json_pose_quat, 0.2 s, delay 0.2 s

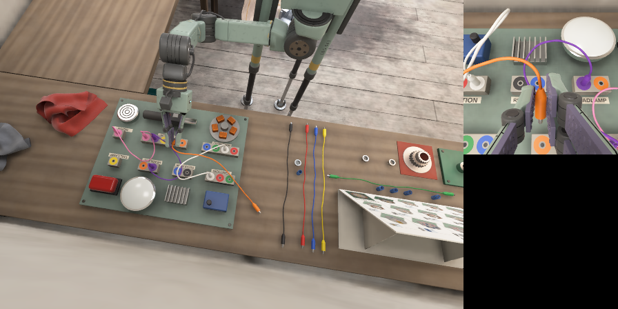R 672 -372 146, 69 -2 -73, -4 -100 0, 11. Base. Camera 932 -192 772, -35 -1 -94, -12 99 4
{"arm": {"position": [0.672, -0.372, 0.146], "rotation": [0.005, 0.929, -0.017, 0.371], "gripper": 0.011}, "base": [0.000, 0.000, 0.000]}

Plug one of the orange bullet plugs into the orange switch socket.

{"arm": {"position": [0.674, -0.374, 0.072], "rotation": [0.007, 0.927, -0.016, 0.374], "gripper": 0.009}}
